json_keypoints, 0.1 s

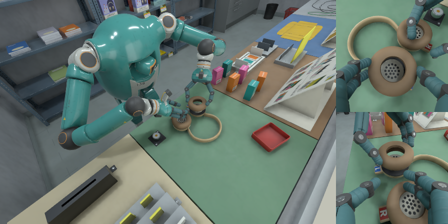R 435 -26 72, 18 81 -56, 98 -20 4, 39, tips 0 -29 145, 12 28 147, -12 27 146. L 462 58 74, 28 -51 -81, -88 -48 0, 77, tips 0 50 145, 12 -43 147, -12 -45 146. Base. Camera 775 -363 578, -54 41 -74, 68 73 -10
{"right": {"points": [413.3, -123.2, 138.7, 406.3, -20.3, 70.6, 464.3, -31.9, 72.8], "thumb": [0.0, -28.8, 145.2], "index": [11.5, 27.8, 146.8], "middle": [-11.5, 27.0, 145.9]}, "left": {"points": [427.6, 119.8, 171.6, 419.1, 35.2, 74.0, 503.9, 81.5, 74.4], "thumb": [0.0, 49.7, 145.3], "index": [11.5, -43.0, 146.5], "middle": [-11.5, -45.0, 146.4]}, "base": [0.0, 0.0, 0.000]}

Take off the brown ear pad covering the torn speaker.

{"right": {"points": [416.9, -121.9, 122.6, 403.1, -19.6, 53.2, 467.1, -32.4, 52.4], "index": [11.5, 27.7, 147.0], "middle": [-11.5, 39.0, 149.9]}, "left": {"points": [429.5, 119.6, 170.6, 427.7, 38.8, 73.1, 498.8, 77.6, 73.2], "thumb": [0.0, 26.6, 143.3], "index": [11.5, -25.0, 144.5], "middle": [-11.5, -26.0, 144.4]}}
